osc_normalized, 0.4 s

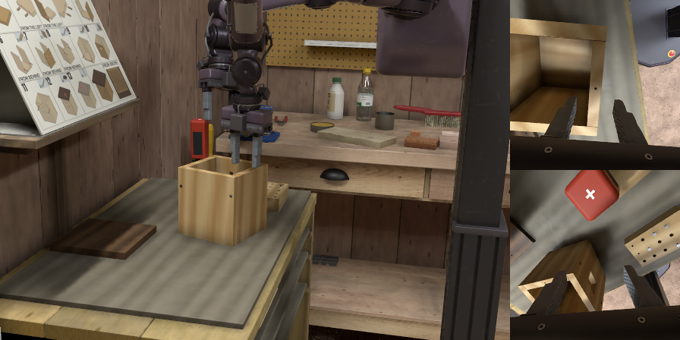R 548 -140 259, -7 25 -97, -55 -82 -17, 70. L 418 75 204, 0 -1 -100, -96 30 -1, 45. Base. Camera 19 1569 595, 24 -94 -26, -97 -25 2

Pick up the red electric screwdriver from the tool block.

[0.260, -0.185, 0.116, -0.187, -0.167, 0.573, -0.26, -0.002, 0.001, 0.000, 0.000, 0.000, 0.000, 0.19, 0.000, 0.000, 0.000]
